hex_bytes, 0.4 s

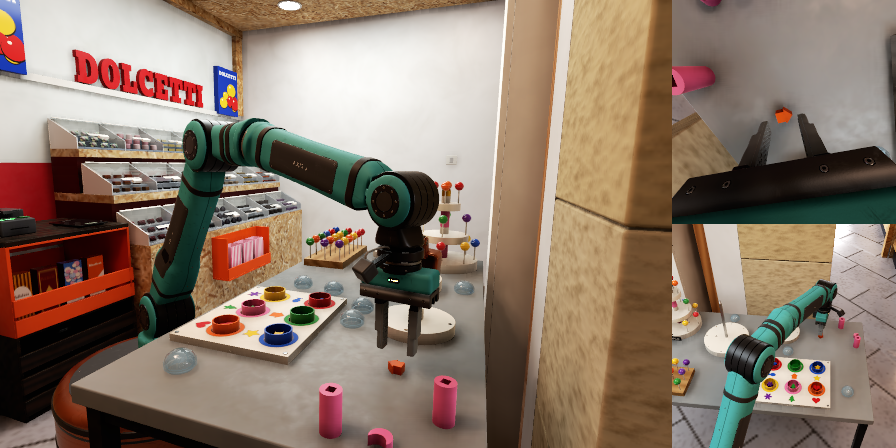R 98 274 572, 0 100 0, -86 0 51, 39. Camera 1101, 0 15 99, 100 -1 0

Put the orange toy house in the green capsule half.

7FB7FE8EA7FE7FF7ABA64
